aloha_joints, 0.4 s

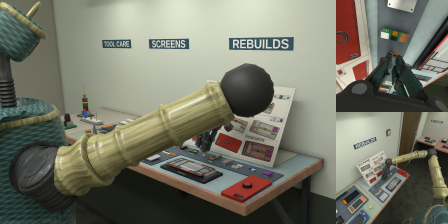R joints 127 46 56 109 -51 -59 -41, 699 -118 57, 1 41 -91, -100 2 0, 11. Torso joints 443. Camera -222 -1063 494, 61 76 -23, 77 -63 -4
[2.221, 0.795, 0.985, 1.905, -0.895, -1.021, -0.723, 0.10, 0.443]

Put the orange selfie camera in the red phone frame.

[2.279, 0.844, 0.994, 2.079, -0.920, -1.003, -0.651, 0.08, 0.443]
